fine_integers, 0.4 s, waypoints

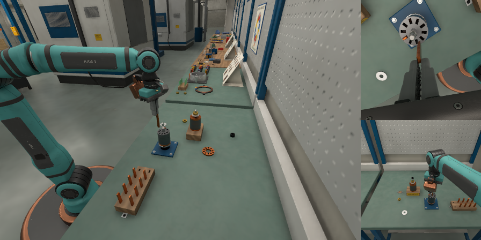R 440 268 207, 0 0 -100, -14 -99 0, 4. Camera 829 -254 555, -38 76 -52, 90 43 -3
44026,26813,20681,31297,-2195,-19,376

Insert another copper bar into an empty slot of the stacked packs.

43974,27356,17170,31379,-1504,4,0
